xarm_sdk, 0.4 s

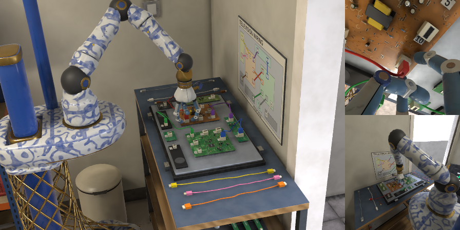R 482 11 55, -2 1 -100, 3 -100 -1, 41, tips 0 28 102, 25 14 147, -25 14 147. Base. Camera 116 -1710 1053, 15 86 -49, 98 -21 -6
arm.set_servo_cartesian([482.4, 10.8, 54.8, -179.4, 0.8, 1.7])
arm.set_gripper_position(244)
arm.move_thumb(0.0, 28.4, 102.5)
arm.move_index(24.9, 13.8, 147.0)
arm.move_middle(-24.8, 13.5, 146.8)
base.move(0.0, 0.0, 0.0)

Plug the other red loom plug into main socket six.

arm.set_servo_cartesian([483.1, -6.3, 80.0, -179.4, 0.8, 1.7])
arm.move_thumb(0.0, 28.3, 102.6)
arm.move_index(25.0, 14.1, 146.6)
arm.move_middle(-25.0, 13.8, 146.8)
base.move(0.0, 0.1, 0.0)
